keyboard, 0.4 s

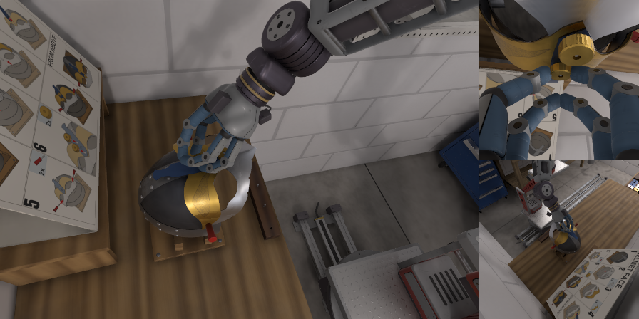R -19 428 275, -54 78 -31, 49 0 -87, 17, tips 18 -14 145, 18 19 145, -18 5 145, -18 -3 146. Base. Camera 702, 13 83 54, 99 -15 0

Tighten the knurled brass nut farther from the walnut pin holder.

> w2 e9 x15
